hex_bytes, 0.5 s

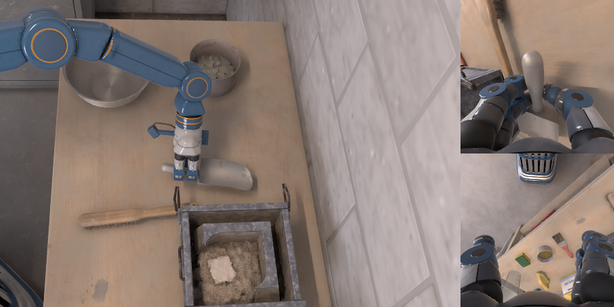R -331 937 233, 0 100 0, 64 0 77, 115, tips 0 -72 116, 15 70 117, -15 70 117. L 35 1193 651, 0 86 -51, 0 51 86, 10, tips 0 16 114, 15 -17 118, -15 -17 117. Camera 2134, 10 86 50, 99 -12 0

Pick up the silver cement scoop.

8008008008008008000008008008008008008008008008007807EE3B5866735296FFF800800800800800800800800800
